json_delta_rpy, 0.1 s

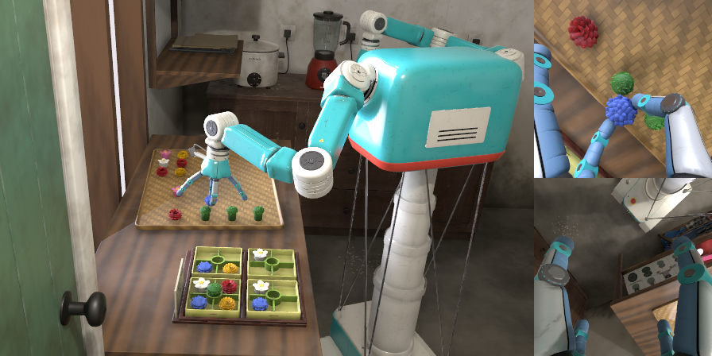R 353 21 280, 0 0 -100, 0 100 0, 126, tips 0 -73 123, 72 0 123, 0 72 123, -72 0 123. L 45 637 80, 5 10 -99, 98 -20 3, 30, tips 0 22 123, 89 0 113, 0 -21 123, -90 0 113. Base. Camera -1272 979 792, 84 -32 -43, -33 -94 5

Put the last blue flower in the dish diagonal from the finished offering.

{"left": {"position": {"x": -23.1, "y": -4.0, "z": -0.4}, "rotation": {"roll": 0.3, "pitch": 0.0, "yaw": 3.4}, "grip": 0.12}}
